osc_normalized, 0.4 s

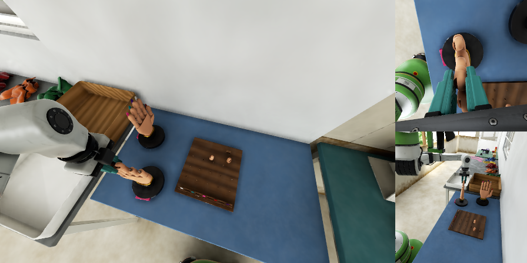R 581 482 1037, 0 -1 -100, 100 2 0, 19. Base. Head 10 59. Camera 509 207 1440, 51 9 -86, 17 -99 0

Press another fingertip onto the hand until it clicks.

[0.000, 0.000, 0.000, 0.000, 0.000, 0.000, 0.29, 0.000, 0.000, 0.000, 0.000, 0.000]
